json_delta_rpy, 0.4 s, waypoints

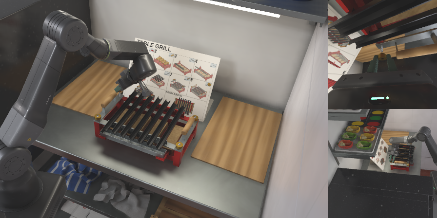R 583 -229 141, 33 56 -77, -86 50 0, 25. Base. Camera -566 -554 982, 78 8 -62, 15 -99 6

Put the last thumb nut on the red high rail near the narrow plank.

{"arm": {"position": {"x": 0.3, "y": -0.6, "z": -12.9}, "rotation": {"roll": 0.1, "pitch": 0.2, "yaw": -0.2}, "grip": 0.01}, "base": {"forward": 0.2, "left": 0.3, "turn_left": 0.0}}
